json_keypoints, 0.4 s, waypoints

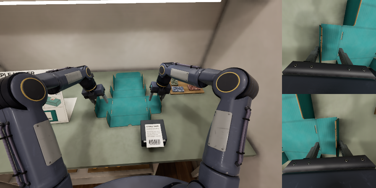R 572 -132 912, 0 20 -98, 2 -98 -20, 61. L 567 202 913, 1 -20 -98, 2 -98 20, 61. Base. Head -4 46. Camera 54 -5 1504, 69 -5 -72, -7 -100 0
{"right": {"points": [572.2, -155.6, 1029.3, 571.2, -92.0, 919.8, 573.0, -171.2, 903.7]}, "left": {"points": [566.1, 225.5, 1031.1, 568.0, 161.8, 921.5, 566.5, 241.5, 905.4]}, "base": [0.0, 0.0, 0.000], "head": [-0.068, 0.803]}

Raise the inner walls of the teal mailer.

{"right": {"points": [572.6, -142.2, 994.3, 571.3, -89.5, 879.2, 573.2, -169.8, 870.8]}, "left": {"points": [567.0, 212.6, 995.0, 568.4, 159.2, 880.1, 566.8, 240.0, 871.3]}, "base": [0.1, -0.1, 0.000]}
